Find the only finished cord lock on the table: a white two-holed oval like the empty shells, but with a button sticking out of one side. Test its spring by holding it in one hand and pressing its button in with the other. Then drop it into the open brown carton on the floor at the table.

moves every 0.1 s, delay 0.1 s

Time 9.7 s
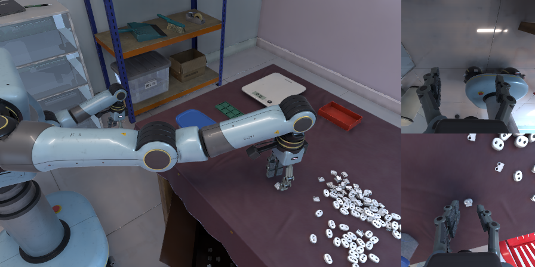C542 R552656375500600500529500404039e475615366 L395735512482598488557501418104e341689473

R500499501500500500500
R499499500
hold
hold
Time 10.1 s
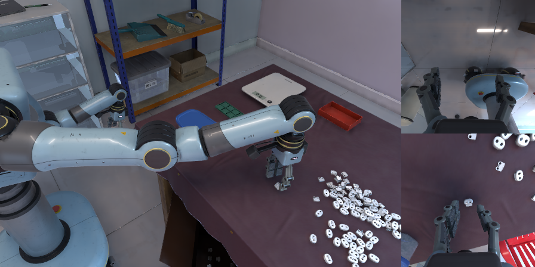C542 R552656375500600500529500404039e475615366 L395735512482598488557501418104e341689473

R502503500
R504506501
R505509501
R504510501e501469505
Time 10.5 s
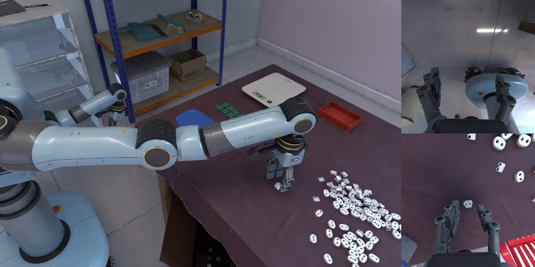C542 R554658375500600500529500404039e475611367 L395735512482598488557501418104e341689473

R502508500500500500500e501480503
R499505501e501503501
Re501512500
hold
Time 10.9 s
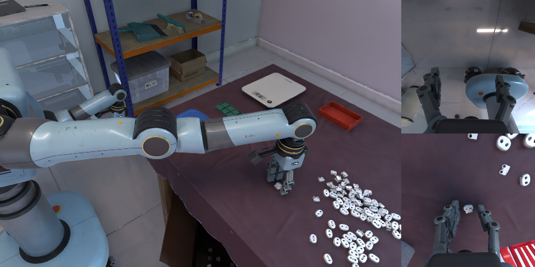C542 R554662376500600500529500404039e475608368 L395735512482598488557501418104e341688473

hold
R500500499500500500476
hold
hold
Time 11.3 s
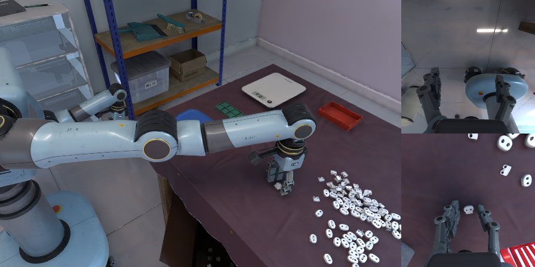C542 R554661376500600500529500404033e475608368 L395735512482598488557501418104e341688473

hold
hold
hold
hold
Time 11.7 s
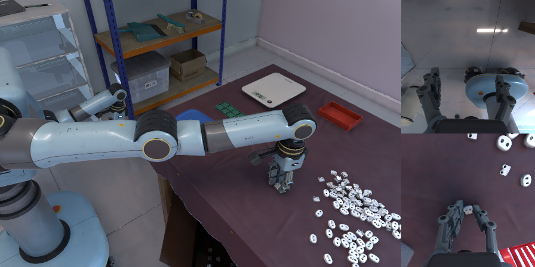C542 R554662375500600500529500404021e475608368 L395735512482598488557501418104e341688473

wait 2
R500496500e501500500 L505498500499501498495
R500491501e500497500 L511495501499503496490
R501485504501501499500e501485502 L520491502498506493500
R501479509502503498500e500480505 L529486502497508489495
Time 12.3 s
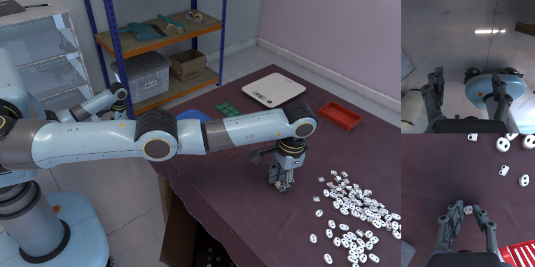C542 R555658376500600500529500404021e475605368 L400733512487598487553496416094e343688474

R500477518503505498500e499500506 L536483502497510487500
R500476526504507497500e500513509 L540481502497511485496
R499476536505510496500e499515513 L545477502497513483500
R496472548508513495500 L549471503497514481495
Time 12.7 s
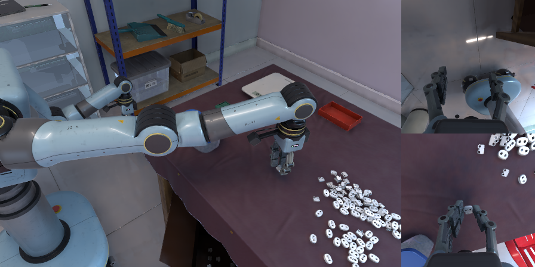C542 R555648387505600506518505402021e475607372 L417725513506598483536482408085e350685478

R492475557510515496500 L551466501497515479500
R489479561511516497500 L551463500497515479495
R484482563511516499500 L550460499498514479500
R479486563511515501500 L549457499499514478495
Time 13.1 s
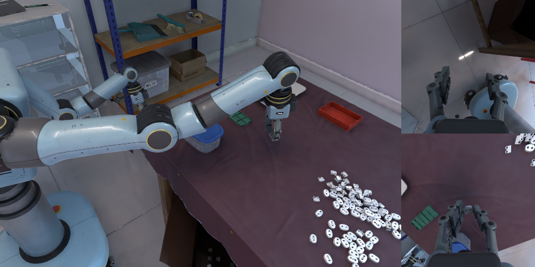C542 R551638413513598518496518402021e472613382 L439710513529592475508472404075e359679483

R475490562511514503500 L547454497499514478500
R472493561511514505500 L546451496500514478496
R468496560510514507500 L544448495500514477500
R466498559509513509500 L542446494500513477495
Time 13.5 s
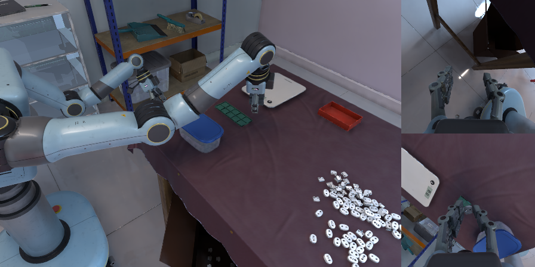C542 R539635439512595529473532409021e468618393 L459690512551579466478474406065e368671488

R463500558508512510500 L539445493501512477500
R461502556508512511500 L538443491502512477495
R459504554507513512500 L536441490502512477500
R459505551505512513500 L534440489502512477495
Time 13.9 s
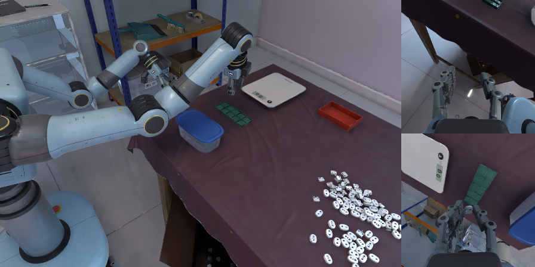C542 R522636463504592538451535420021e461621404 L475666508567560456454487412055e377662492

R461505546504511513500 L533442487502511478500
R465505539503509511500 L533445484501511478500
R472504529502507509500 L533453482501510481500
R480503521501505507500 L531463482501507484500
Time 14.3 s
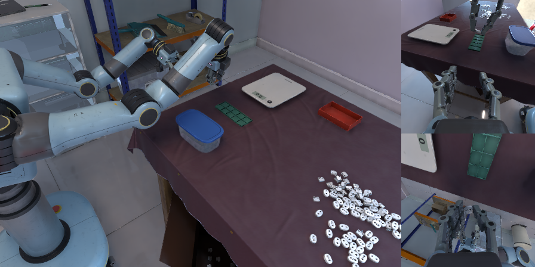C542 R508638481494591541436528429021e455622413 L490643502574540445439505421050e385650494

R488501512501503504500 L527475483501505488500
L521487486501503493500
L515495490500501496500
L510500494500500498500
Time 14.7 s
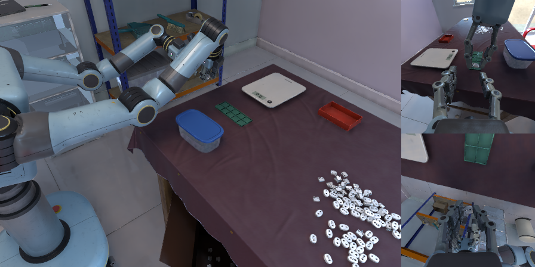C542 R505639484492590542433526431021e454622414 L499636496575531442436514425050e391643492

L505501497
hold
hold
hold
hold
